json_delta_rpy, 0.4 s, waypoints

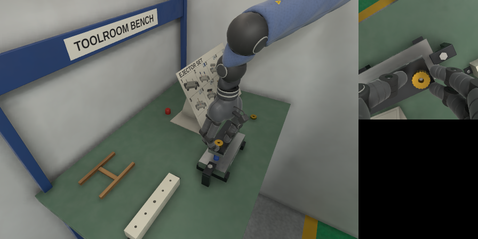R 646 -212 148, -1 0 -100, 39 92 0, 34, tips 0 -29 177, 15 27 178, -15 29 178. Base. Camera 419 265 655, 50 -59 -63, -77 -64 -1

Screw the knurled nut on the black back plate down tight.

{"arm": {"position": {"x": 4.1, "y": -1.8, "z": 0.0}, "rotation": {"roll": 0.2, "pitch": 0.1, "yaw": 43.3}, "grip": 0.22, "thumb": {"thumb_x": 0.0, "thumb_y": -0.1, "thumb_z": 0.1}, "index": {"index_x": 0.0, "index_y": -0.1, "index_z": 1.0}, "middle": {"middle_x": 0.0, "middle_y": -0.9, "middle_z": 0.1}}}
